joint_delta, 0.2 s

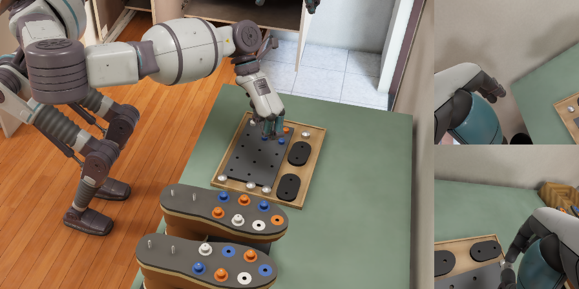R joints -25 127 61 110 68 -88 105, 778 -331 141, 1 1 -100, 65 -76 0, 3, tips 24 40 133, 27 72 135, 8 56 78. L joints 142 27 -75 101 71 -97 70, 760 -24 346, 0 0 -100, -100 0 0, 119, tips 22 14 152, 30 -130 154, 6 -130 154. Torso joints 271. Base. Camera 921 -1332 1052, -19 70 -69, 97 26 0

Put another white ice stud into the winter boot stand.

R528462496478503505434497t501507497i501492496m500500500 B500500500
